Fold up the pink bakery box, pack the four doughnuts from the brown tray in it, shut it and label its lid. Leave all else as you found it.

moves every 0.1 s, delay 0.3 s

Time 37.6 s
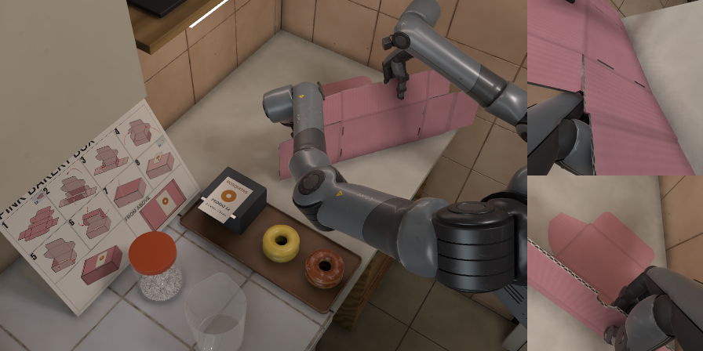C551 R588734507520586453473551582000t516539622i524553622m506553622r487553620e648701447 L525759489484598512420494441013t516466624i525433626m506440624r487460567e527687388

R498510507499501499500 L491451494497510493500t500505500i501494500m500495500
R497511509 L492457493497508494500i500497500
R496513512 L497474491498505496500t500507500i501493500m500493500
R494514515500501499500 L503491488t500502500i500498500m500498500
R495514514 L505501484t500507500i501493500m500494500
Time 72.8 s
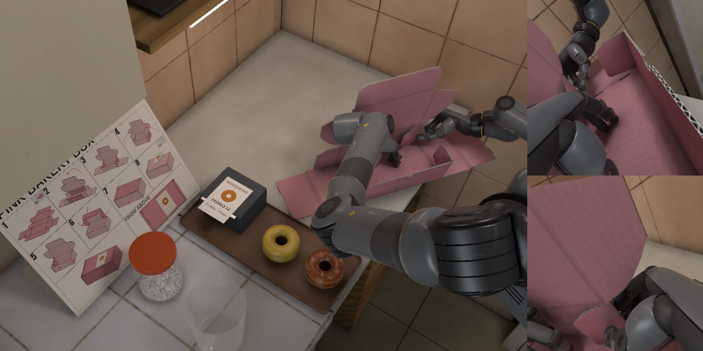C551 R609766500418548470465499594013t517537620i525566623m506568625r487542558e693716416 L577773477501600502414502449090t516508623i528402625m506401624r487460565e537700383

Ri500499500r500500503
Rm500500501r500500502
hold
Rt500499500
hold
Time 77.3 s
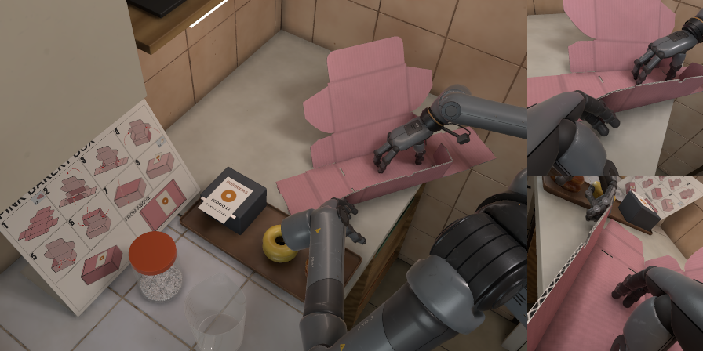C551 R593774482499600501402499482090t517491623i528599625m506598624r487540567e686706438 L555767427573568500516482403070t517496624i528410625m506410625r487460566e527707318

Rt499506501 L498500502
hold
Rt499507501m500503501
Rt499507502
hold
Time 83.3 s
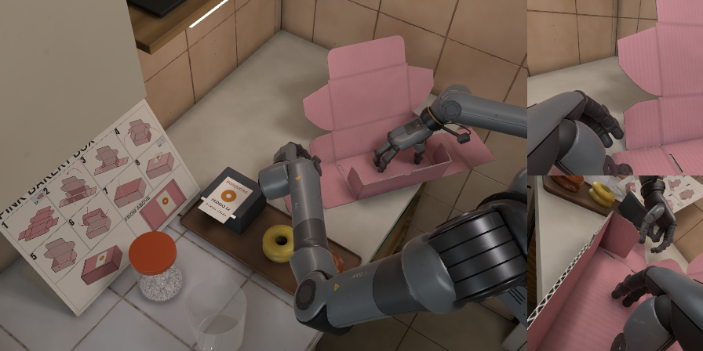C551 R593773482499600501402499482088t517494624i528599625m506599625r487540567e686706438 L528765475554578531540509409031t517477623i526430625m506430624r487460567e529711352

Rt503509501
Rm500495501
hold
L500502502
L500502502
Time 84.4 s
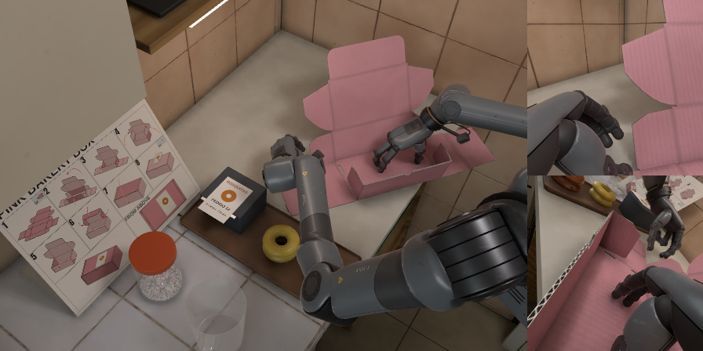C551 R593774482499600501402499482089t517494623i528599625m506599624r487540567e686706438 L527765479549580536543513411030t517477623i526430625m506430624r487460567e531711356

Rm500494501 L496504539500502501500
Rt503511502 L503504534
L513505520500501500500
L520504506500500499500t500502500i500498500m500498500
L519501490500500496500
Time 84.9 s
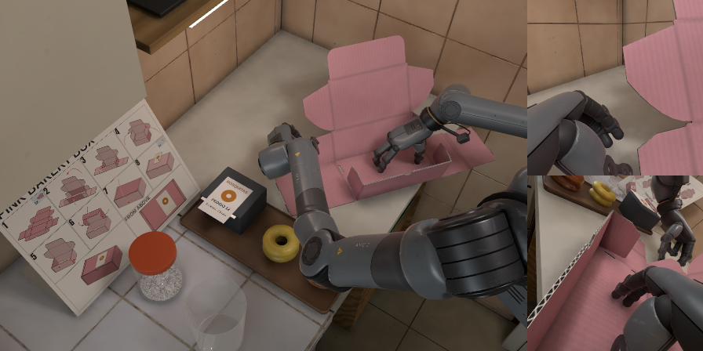C551 R593774482499600501402499482089t517494623i528599625m506599624r487540567e686706438 L525766492549580535541514410030t517477623i526430625m506430624r487460567e531706369

L518498479500502492500
Rt502512502 L514499477501502489500t502506500i500497500m500497500
L516501480501503487500t501505500i500498500m500498500
L517502488501504486500t501509500i501495500m500495500
Rt502513502 L516502496501504487500t501505500i500498500m500498500
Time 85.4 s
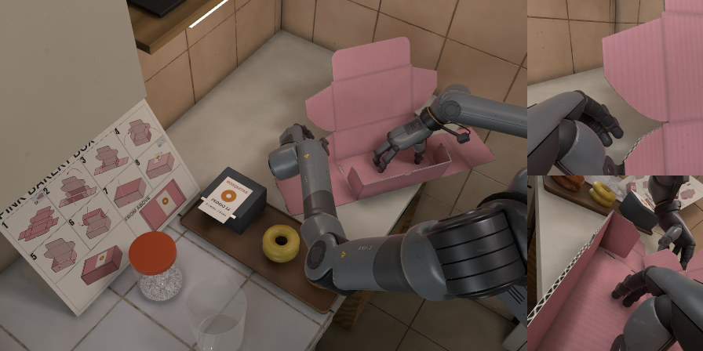C551 R593774482499600501402499482088t517494623i528599625m506599624r487540567e686706438 L534766489556576534540511409033t516478623i526428625m506428624r487460567e534708368

L516501503501503489500t501510500i501494500m500494500
L515502505500503490500t501507501i500498500m500498500
L516502508500504488500
L518502511501504487500t500499501i500503500m500503500
L516501509502503491500t500494500i500502500m500502500
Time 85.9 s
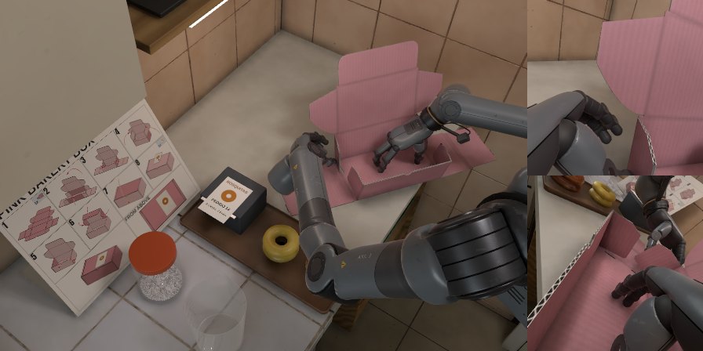C551 R593774482499600501402499482088t517494623i528599625m506599624r487540567e686706438 L543766485573560532537505407047t517486623i526422625m506422625r487460567e534710364

L510502504501502495500t501485498i500506499m500505499r500500498
L506502500t502476495i499510498m500509497r500500497
L504501500t502474494i499513498m500512497r500500497
L504501499t502474492i499516497m500513496r500500497
L504501499t501484495i499513497m500508498r500500497
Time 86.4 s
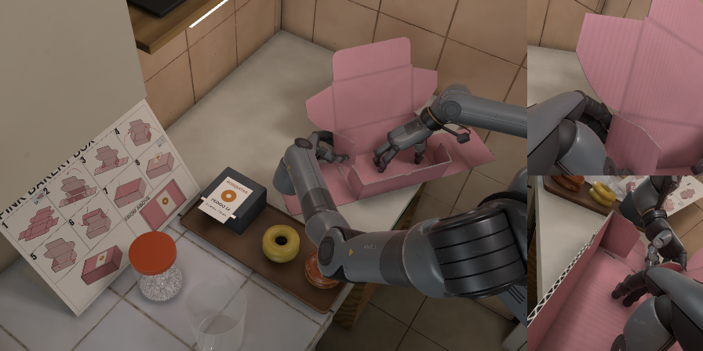C551 R593774482499600501402499482088t517494623i528599625m506599624r487540567e686706438 L551766487584547528532501405038t517480623i526425625m506425624r487460566e539709373

L505502499t501486495i499518495m500510497r500500497
L505502499t501491497m500509498r500500497
L505502499t501491497i499513496m500509498r500500497
L506502499i499510498m500508499
Lt501493498i499508498m500506499r500499498
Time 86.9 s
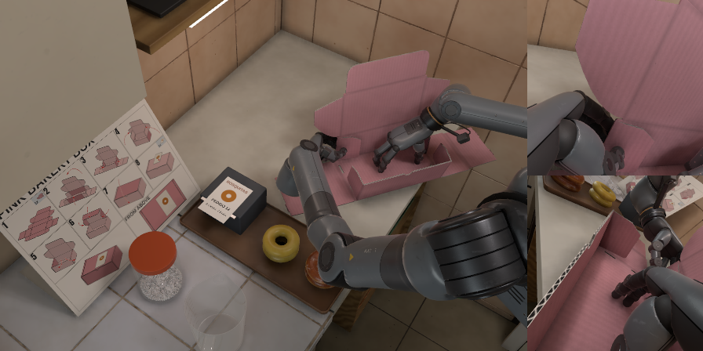C551 R593774482499600501402499482088t517494623i528599625m506599624r487540567e686706438 L553766486583547529532501405001t517457618i525440622m506440620r487460561e539710371

Lt502494499i500506499
Rt502513503m500494502 Lt502495499r500499499
Lt502493498r500499499
Lt502488496i499509497m500508497r500499499
Rm500495501 Lt502487495i499510496m500510496r500499499
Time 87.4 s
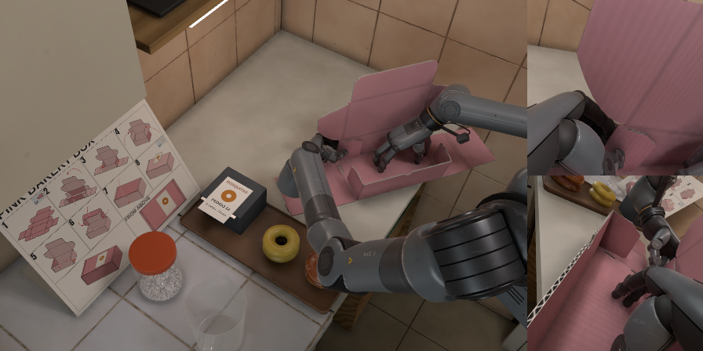C551 R593774482499600501402499482088t517494623i528599625m506599624r487540567e686706438 L553766485583547529532501405001t517459620i525442623m506441622r487459558e539711369

Lt503486494i499511496
Rm500496501 Lt503483493i499513495m500513495
Rt501511502
Rt501511501
Rt501510501 Lm500513494
Rm500496500
hold
Rt501510502m500497500
hold
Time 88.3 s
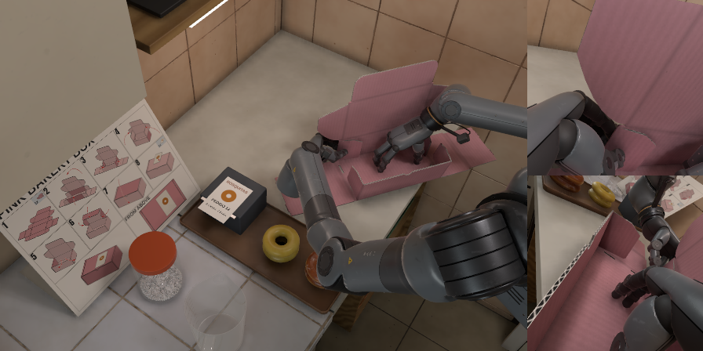C551 R593773482499600501402499482087t517494624i528599625m506598625r487540567e686706438 L553766485583547529532501405000t516458620i524442623m506442622r486457556e539711369

L506503500
L505503499t503486495i499510497m500512494
Rm500497501 L504503498t502493498i500507498m500509496
L503504497t501497499i500504499m500506497
L502504497t500499499i500502499m500503499
Rm500498501 L501504497i500501500m500501500
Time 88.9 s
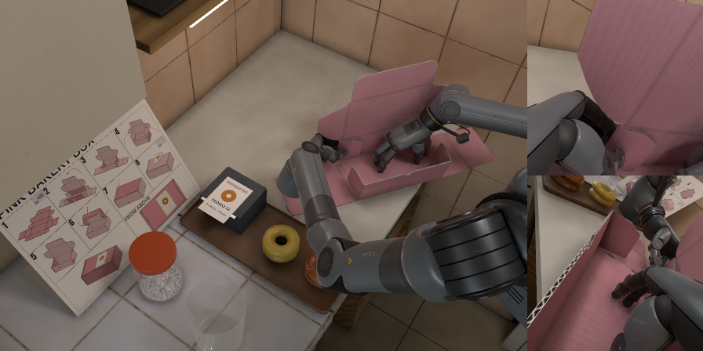C551 R593774482499600501402500482088t517494624i528599625m506598624r487540567e686706438 L553766485583547529532501405000t516458620i525442623m506442622r486457556e539711368

Rt502509501 L500504497t500501500i500500499m500500499
L499504496i500501499m500501499e495500495
L498504496499500500500i500501499m500501499
R502511500 L495503496t500502500i500501499m500501499
L484502492499499502500t500513501i501494499m500494499r500501503
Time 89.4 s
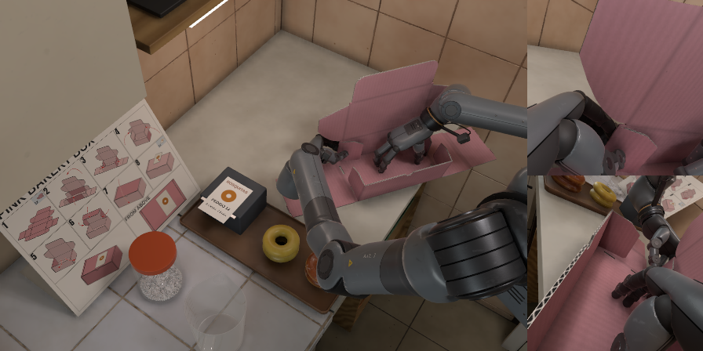C551 R593774482499600501402500482087t516495624i528599625m506599624r487540567e686706438 L553766484584547529532501405004t516460621i525439624m506439623r486457556e539711367

Rt502509502 L470501487498498504500t500511502i500498500m500498500r500501505
Rm500498501 L459498485498498506500t500515502i501492500m500493500r500502506
L457496485499498507500i501492500m500494501r500501506
L471498491i500495500m500495501r500501505
Lr500500504
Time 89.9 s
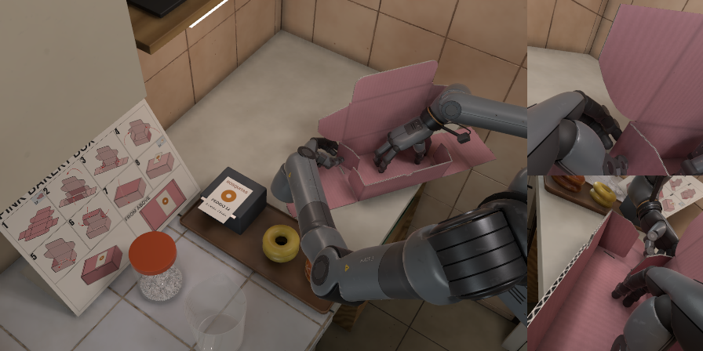C551 R593774482499600501402500482087t517495623i528599625m506599624r487540567e686706438 L547766480582550529533501406020t516469622i525432624m506432623r487458559e535711363

L499501503t500502501
hold
hold
Rm500500501
L501499502501502503500
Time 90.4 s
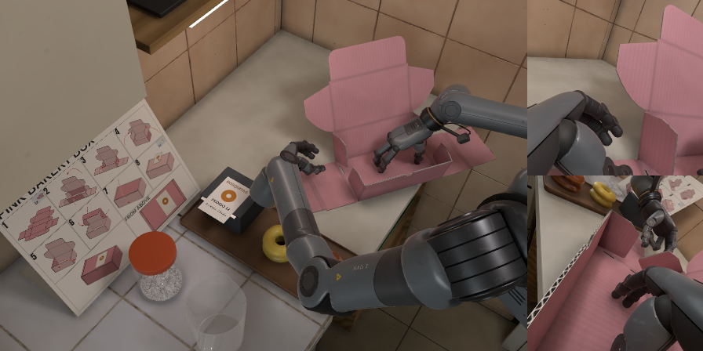C551 R593774482499600501402499482088t517494623i528599625m506598625r487540567e686706438 L535764476578555530535502406036t516479623i526426624m506427624r487460566e530710359

L506494502503507507500
L509489502505511510500
L509487502506512511500
Rm500501501 L509488502506513512500
L509489503507513512500
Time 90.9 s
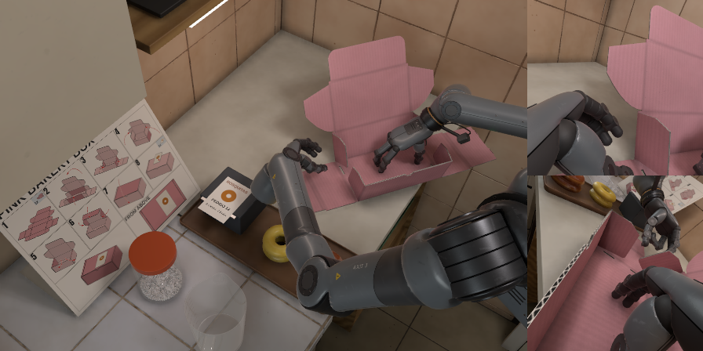C551 R593774482499600501402499482087t517494624i528599625m506598625r487540567e686706438 L537762476576559527528508404036t516480624i526427624m506427624r487459566e530710358

L509489504506512511500
L508490504506512511500
R502511499 L507490504506513512500
Rm500501501 L507491504506512512500
L507491504506512511500m500499500
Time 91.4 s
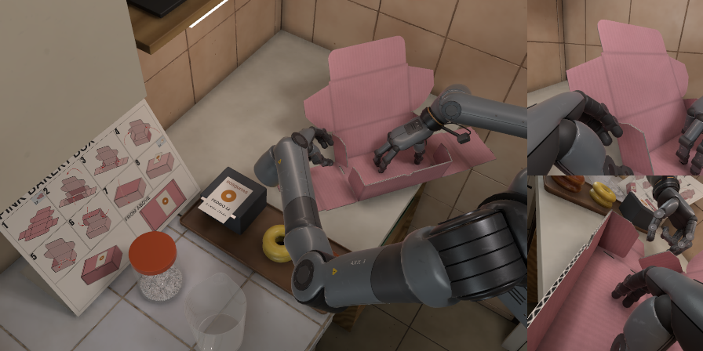C551 R593773482499600501402499482087t517495624i528599625m506598625r487540567e686706438 L542756476566573518502523403036t516480624i526427624m506427624r487459566e527708360

L507491504506513511500
Rt502508502m500501501 L506492504505513512500
L506492504505512512500
L505493504506512511500t501501499i500499500
Rt502507501 L505493504506512511500
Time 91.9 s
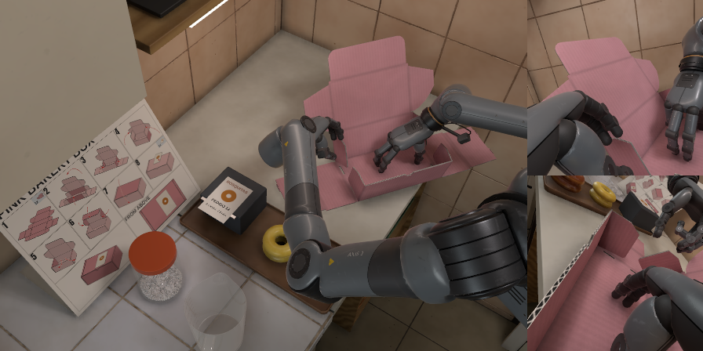C551 R593773482499600501402499482087t517495624i528599625m506599625r487540567e686706438 L546750477552584514473531409037t516480624i526427624m506426624r487459566e525705363

Rm500502500 L505494504505512512500t500501500e494491508
Rt502506501 L505495504505513512500e494490508
L504495504506513511500
L504496503506513511500
L505497502505512512500
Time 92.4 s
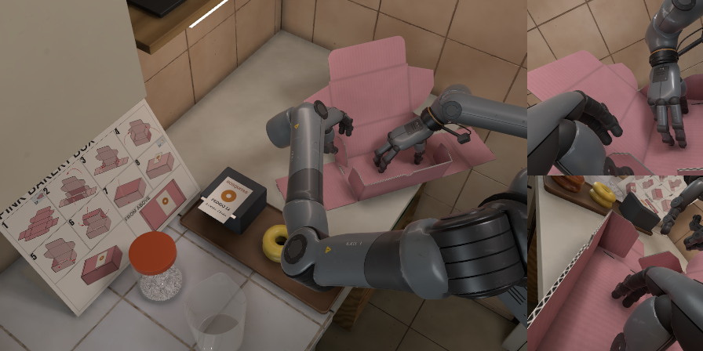C551 R593773482499600501402499482087t517495624i528599625m506599625r487540567e686706438 L548746478535593513447531421038t517481623i526426624m506426624r487459566e523701367

L505497503505512512500
Rt502506501 L504498503505513511500
L503499502505513511500
Rm500503501 L503499502506512512500
L503500501506512512500
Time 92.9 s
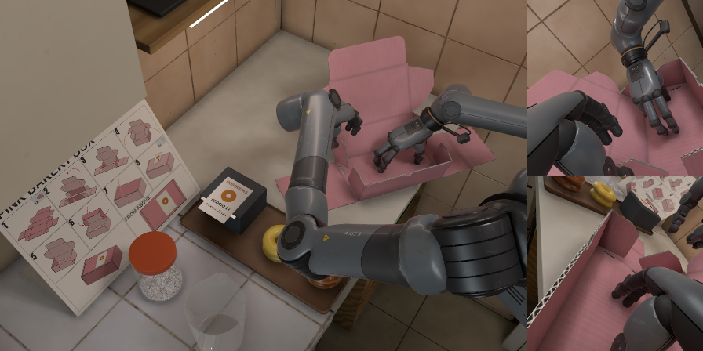C551 R593774482499600501402500482087t517495624i528599625m506599624r487540567e686706438 L551744479518597517424524440039t516481624i526426624m506426624r487459566e521697370

Rt502506501 L503500501505513511500t500501500i500499500m500499500
L502501501505513511500
Rt502505501 L502501502504510509500
Rm500503500 L501501502502505505500
hold
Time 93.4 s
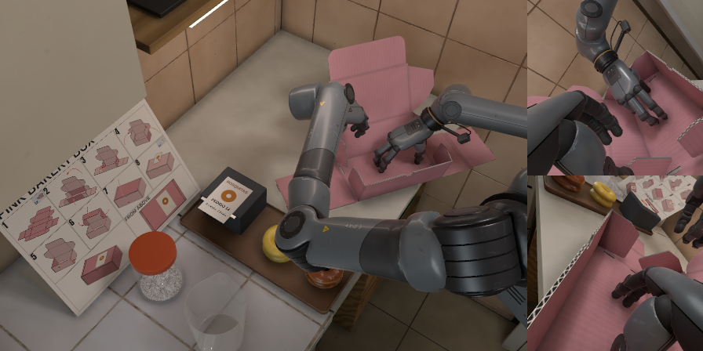C551 R593773482499600501402499482087t517495624i528599625m506599625r487540567e686706438 L552743479502597525408511462039t516481624i526425624m506425624r487459566e520695373

hold
hold
hold
L499515505t500498500
L498528509t501493499i500502500m500503499r500500499
L498534511500500499500t500497500i500501500m500502500r500501500
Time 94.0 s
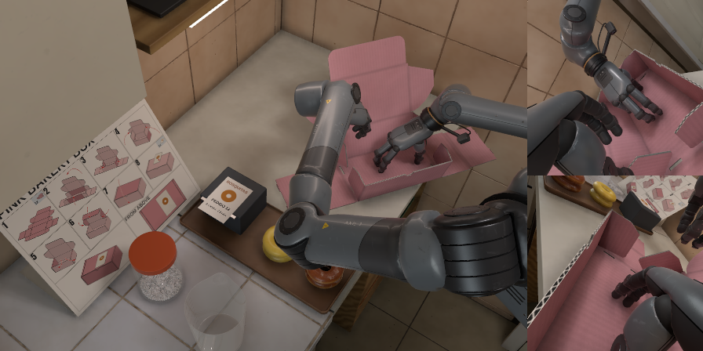C551 R593774482499600501402500482088t517495623i528599625m506599624r487540567e686706438 L553743479497596528405506469040t516482624i526425624m506425624r487459566e520694374

L499531511t500495500i500504500m500505500
Rt502506501 L499521507t500497500i500504500r500500501
Rm500504500 L499510504m500504500
Rm500504501 L499504502i500504500m500503500
Rt502507502 Lt500497499i500501500r500500499
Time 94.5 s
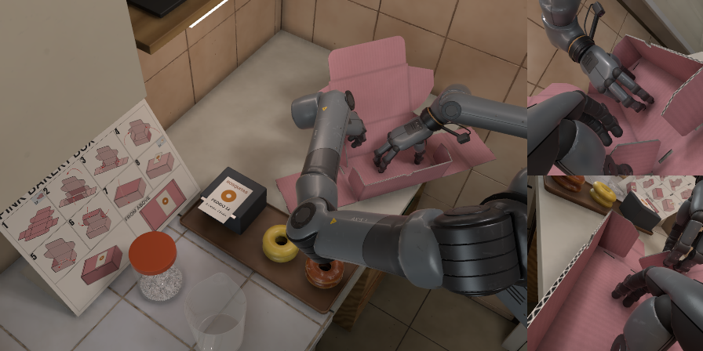C551 R593774482499600501402500482088t517494623i528599625m506599624r487540567e686706438 L552756482498596528405507469032t517477624i526427624m506428624r487460566e525696378

Lt501488497i500504499m500505498r500500497
Lt500497500i500503500m500503500r500500499
Rt502507501 Lt500499501m500503501r500500501
Li500502501
Rm500504500 Li500499500m500501500
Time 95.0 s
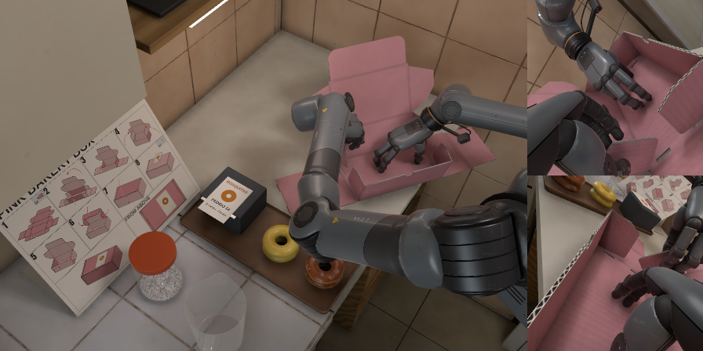C551 R593773482499600501402499482087t517495624i528599625m506599625r487540567e686706438 L552757483498596528405507469019t517469622i525432624m506434623r487460565e527696379

Lt501491498i500504499m500505498r500500498
Rt502506501 Lt500499500i500501500m500502500r500499500
Lt500493498i500504499m500504499r500500499
Lt499502501i500499501m500500501r500500501
Lt499500501i500503501m500501501
Rt502507501
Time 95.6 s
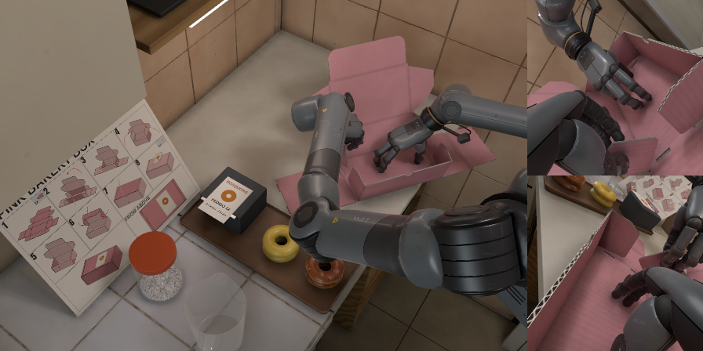C551 R594773482499600501402500482087t517495624i528599625m506599625r487540567e686706438 L552757483498596528405507469013t517466623i525436624m506438624r487459566e527696379

Lt500498499i500502499m500502499
Rt502507502 Lt501500500i500502500m500501500
Lt500498500i500504500m500503500
Rt502508502 Lt500498500m500504500
Lt500499499i500502499m500502499
Lt501489497i500506498m500506498r500500498
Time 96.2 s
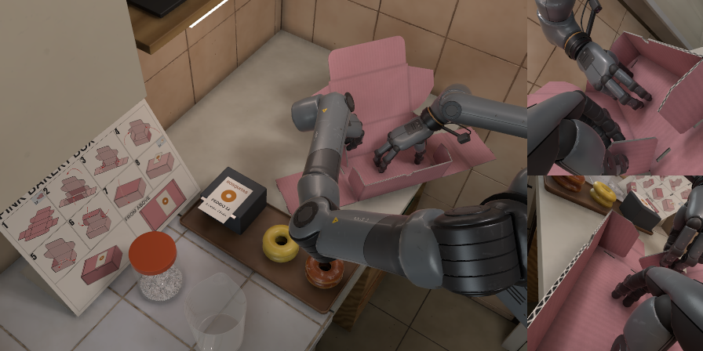C551 R594773482499600501402500482087t517495624i528599625m506599625r487540567e686706438 L552757483498596528405507469009t517466623i525439624m506440624r487460566e527696379

Rt502507501 Lt502481493i499509496m500509496r500500497
Lt503475489i499512495m500512494
Rt502506501 L499502501t503476489i499512495r500500497
L500503496504500501500t504476489i499513495m500511494r500500497
Rt502506501 L501505490509500503500
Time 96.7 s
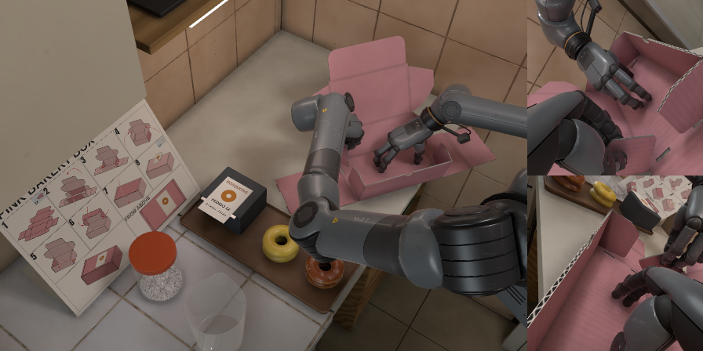C551 R594773482500600501402500482087t517495624i528599625m506599624r487540567e686706438 L552757483498596528405507469000t517460622i524444624m506446623r487460565e527696379

Rm500503500 L502507485512500504500t504476488i499514494m500512494r500500497
Rt502505501 L503509484512500504500
L503507490507500503500
Lr500499498
Rt502505501m500503501
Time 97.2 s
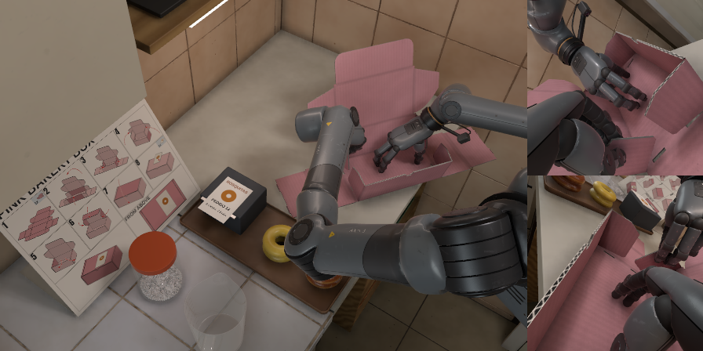C551 R594774482500600501402500482087t517495624i528599625m506600624r487540567e686706438 L553758479494592539405507469000t517459622i524445624m506446623r487460561e524700370

hold
Lt504475488i499514494r500499499
hold
hold
hold
hold
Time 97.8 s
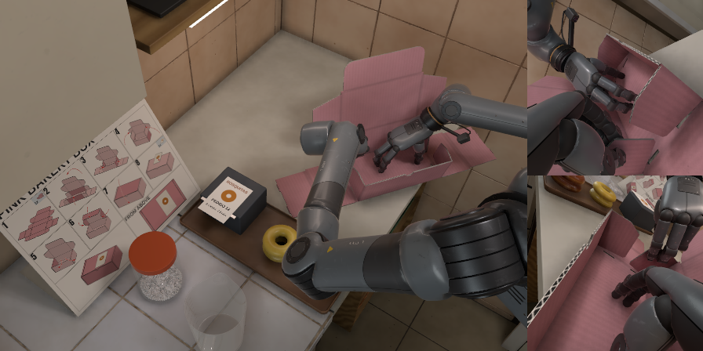C551 R593774482499600501402499482088t517495624i528599625m506599625r487540567e686706438 L554759477491589545405506470000t517459622i524445624m506446623r487458557e523703364

R503507500498501500500
R503498501498502500500
R503484502
R502465502m500499500
R501452501500501501500t499497499m500498499
R502449501t498495499m500497499
R505457502498504501500t498497499i500498500
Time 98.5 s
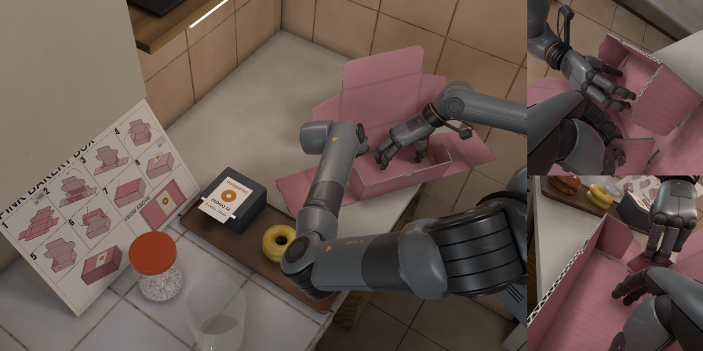C551 R594769483499600499401499483084t519499625i528599625m506602625r487540567e688705438 L554759477492589545405506470000t517459622i524445624m506446623r487458557e523703364

R512474502494509504500m500498500
R519488502492512507500i500499500m500499500
R523495502491514507500t500505501i500498501m500497501r500500499
R523496502490514507500t500501500i500499500m500498500r500501500
R522497502491514508500t500504500i500498500m500498500r500501500
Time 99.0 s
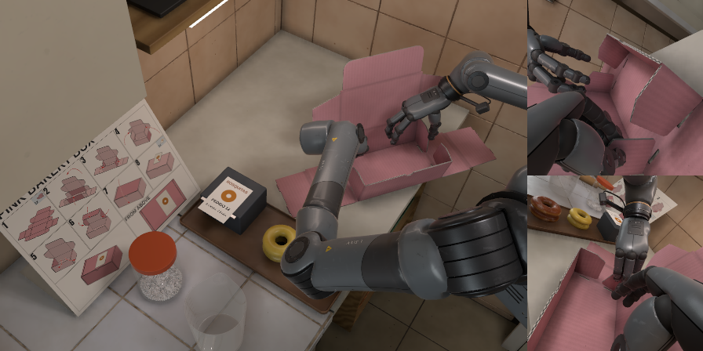C551 R598748483494600495400494493085t517496624i528597625m506599624r487540567e696700440 L554759477492589545405506470000t517459622i524445624m506446623r487458557e523703364

R521498501491514508500t500511501i500495500m500495500r500500498
R522500500491515507500t500502500i500498500m500497500r500499500
R522501500491514507500t500504500i500497500m500496500
R522501499491514507500t500496499i500500499m500499500
R522502499491514507500t500499500i500499500m500498500
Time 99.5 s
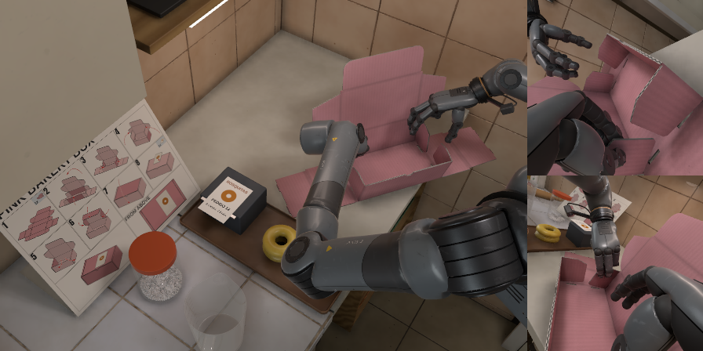C551 R609746483477596482404480521073t517504624i528593625m506594625r487541565e707701428 L554759477492589545405506470000t517459622i524445624m506446623r487458557e523703364

R522503498491514507500t500509500i500495500m500494499r500501499
R521504498491514508500t500502500i500497500m500497500r500500501
R522506498490514508500t500506500i500495500m500497500r500501500 Lt505475488i499515493m500511494r500499499
R522507497490514507500t500497499i500499500r500500501
R522507497491514507500t500501500i500498500m500498500
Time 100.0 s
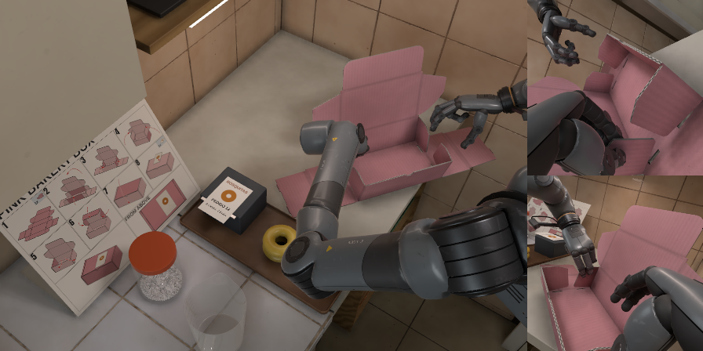C551 R620746481458588476417474549066t517507624i527589625m506589624r487540566e715701415 L554759477492589545405506470000t517459622i524445624m506446623r487458557e523703364

R522508496491514507500t500499500m500499500
R522509496491514507500t500503500i500498500m500498500
R521510496491514507500t500510500i500495500m500495500r500500498
R521510497491514507500t500502500i500498500m500497500r500500501
R522511497491514508500t500505500i500496500m500496500r500500499
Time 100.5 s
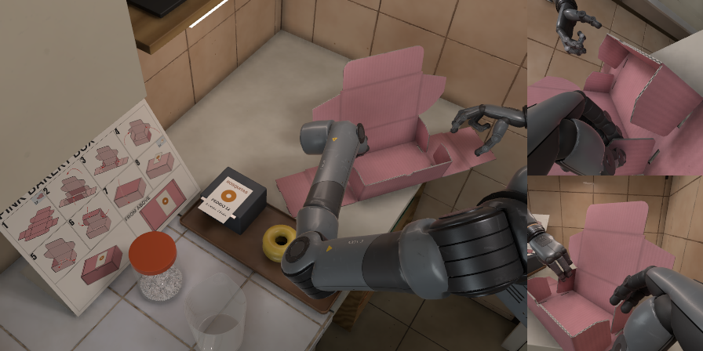C551 R631750479440576475437474573063t517507624i527586625m506587624r487540567e719702400 L554759477492589545405506470000t517459622i524445624m506446623r486457556e523703364

R522512496490513508500t500498500i500499500m500499500r500500501
R522513496490513507500
R521514496491514507500t500505500i500497500m500497500r500500499
R521515496491514507500t500502500r500500501
R521515496491514507500t500507499i500496500m500496500r500500499
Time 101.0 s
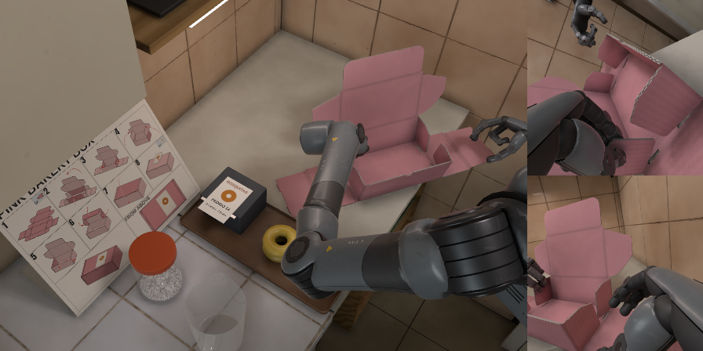C551 R642755477424562481462481590053t517512624i527582625m506582624r487540566e718703386 L554759477492589545405506470000t517459622i524445624m506446623r486457556e523703364

R522515497490514507500t500500499i500499500m500499500r500500501
R522516497490514507500t500503500i500498500m500498500
R520521496492514507500t500499500
R514535491496514508500
R510547487499514509500
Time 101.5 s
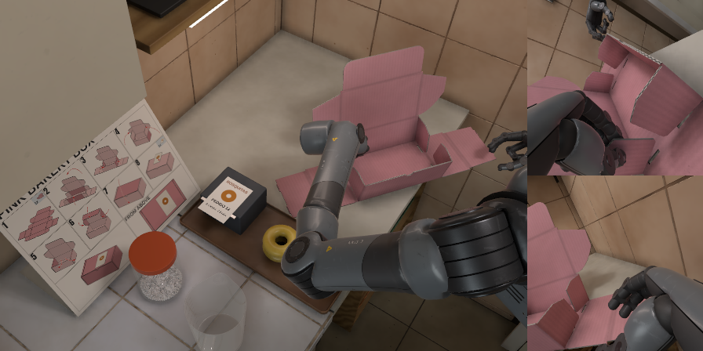C551 R654762476413549493489495599045t517517623i526579625m506579625r487540566e714705376 L554759477492589545405506470000t517459622i524445624m506446623r486457556e523703364

R506553485500514510500t500499500e459523495
R504545486501512508500e471516503
R502525492501507504500e487507504
hold
Lt506475488m500510495
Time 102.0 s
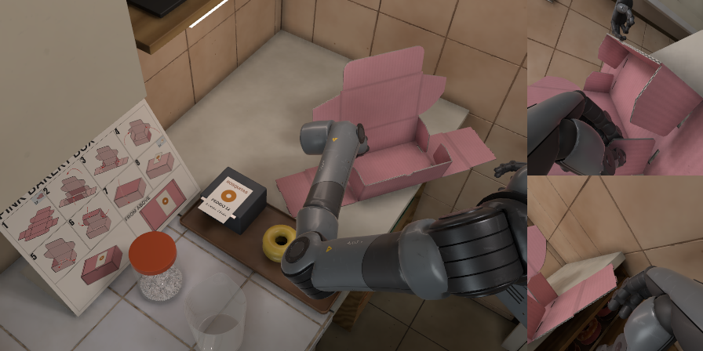C551 R660781471407535512513500599045t517516623i526578625m506578624r487540567e699713370 L554759477492589545405506470000t517459622i524445624m506446623r486457556e523703364

hold
hold
hold
R500499500
R500498499
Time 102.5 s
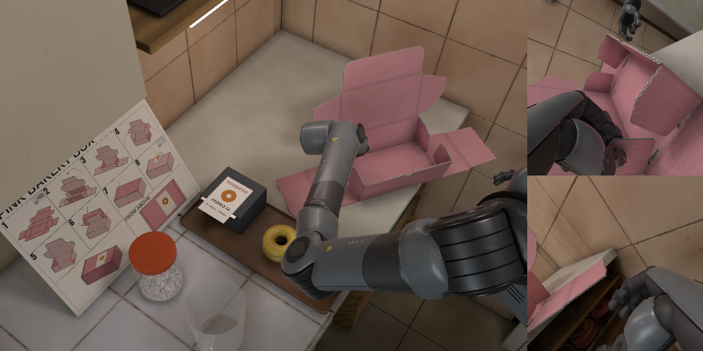C551 R660787470407531518519500598045t517516623i526578625m506578624r487540567e695715371 L554759477492589545405506470000t517459622i524445624m506446623r486457556e523703364

hold
hold
R493501513e503502511
R487500525e503504520
R488494526499500500500
R491485519
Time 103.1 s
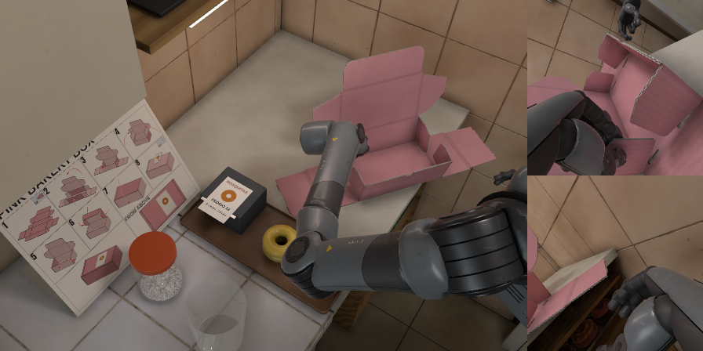C551 R660786469407531518519500598045t517516623i526578625m506578624r487540567e696715370 L554759477492589545405506470000t517459622i524445624m506446623r486457556e523703364

R495474512500499499500
R496466508500497498500
R493465511501495497500
R488467516502493496500
R485468517502491496500e528485521
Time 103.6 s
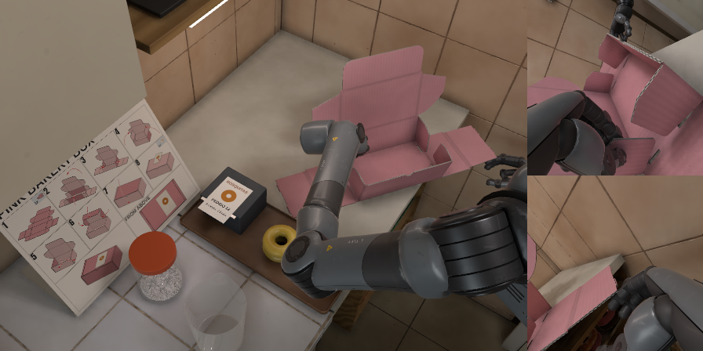C551 R655780480407532517518501598045t517516623i526578625m506578624r487540567e700714376 L554759477492589545405506470000t517459622i524445624m506446623r486457556e523702364

R484468515502490496500t500498500i500502500m500502500e527484524
R482468507503489496500i500503500e524482520 Lt504475488i499516493m500508497
R480469497504488495500t500497500i500504500m500503500e522481516
R476472491506487495500t500497500i500505500m500503500e517484512 L500503500500500499500
R472476490508487495500t500497500
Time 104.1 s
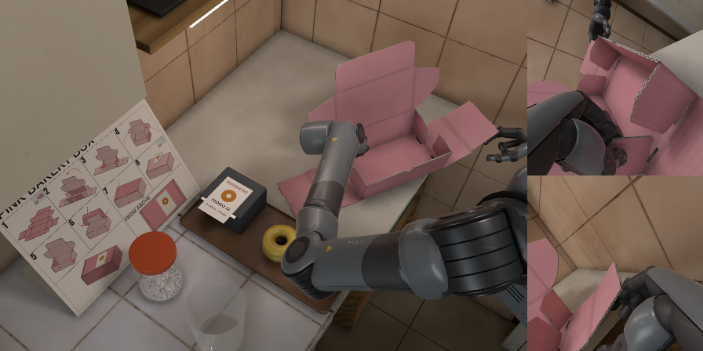C551 R650763487408538505504497600045t517516623i526578625m506578625r487540567e714706383 L553759477491589545405506470000t518459622i524444624m506448622r486457556e523703364

R469480489509487496500t500496500i501506500m500504500
R467485488510488496500i500504500m500502500
R465491488511488496500t500495500i501507500m500505500
R466495489511489497500
R478498494507493498500
